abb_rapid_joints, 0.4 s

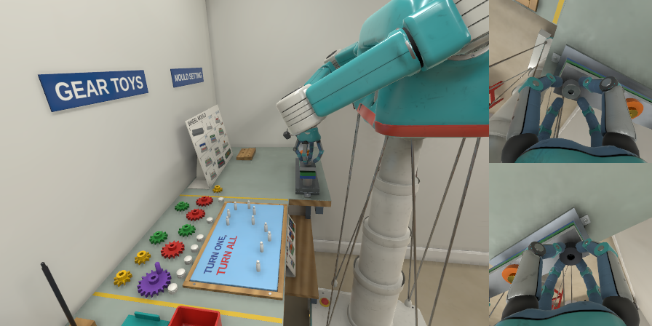R joints 37 77 -71 129 61 -68 -133, 286 -342 135, 0 0 -100, -95 -30 0, 25, tips 0 -19 123, 20 0 123, 0 20 123, -19 0 123. L joints 63 -1 -81 87 -120 88 83, 274 -92 137, -1 0 -100, 96 -28 -1, 37, tips 0 25 123, 25 0 122, 0 -25 122, -25 0 122. Torso joints 602. Base. Camera 285 777 477, 25 -89 -37, -97 -24 -7
T_ROB_R: MoveAbsJ [37.3,77.4,-70.9,128.7,60.8,-68.1,-133.4], vmax, fine, tool0;
T_ROB_R: g_MoveTo 25.4;
T_ROB_R: Set_thumb [0.0,-19.0,122.6];
T_ROB_R: Set_index [19.7,0.0,122.6];
T_ROB_R: Set_middle [0.0,19.8,123.2];
T_ROB_R: Set_ring [-19.2,0.0,122.6];
T_ROB_L: MoveAbsJ [63.3,-1.3,-80.7,87.2,-119.8,88.3,83.3], vmax, fine, tool0;
T_ROB_L: g_MoveTo 37.0;
T_ROB_L: Set_thumb [0.0,25.0,122.6];
T_ROB_L: Set_index [24.8,0.0,122.4];
T_ROB_L: Set_middle [0.0,-25.4,122.1];
T_ROB_L: Set_ring [-24.8,0.0,122.3];
Set_torso [602.2];
Set_base [0.0,0.0,0.0];

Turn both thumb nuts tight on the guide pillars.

T_ROB_R: MoveAbsJ [37.0,77.0,-71.1,128.2,60.3,-67.8,-133.5], vmax, fine, tool0;
T_ROB_R: g_MoveTo 10.7;
T_ROB_R: Set_thumb [0.0,0.8,111.5];
T_ROB_R: Set_index [-7.2,0.0,105.7];
T_ROB_R: Set_middle [0.0,-8.8,105.6];
T_ROB_R: Set_ring [7.7,0.0,105.6];
T_ROB_L: MoveAbsJ [62.9,-1.6,-81.2,86.4,-120.3,87.6,83.0], vmax, fine, tool0;
T_ROB_L: g_MoveTo 38.4;
T_ROB_L: Set_thumb [0.0,25.8,123.3];
T_ROB_L: Set_index [25.9,0.0,123.0];
T_ROB_L: Set_middle [0.0,-26.4,123.0];
T_ROB_L: Set_ring [-25.9,0.0,122.9];
Set_base [-0.3,0.0,0.0];
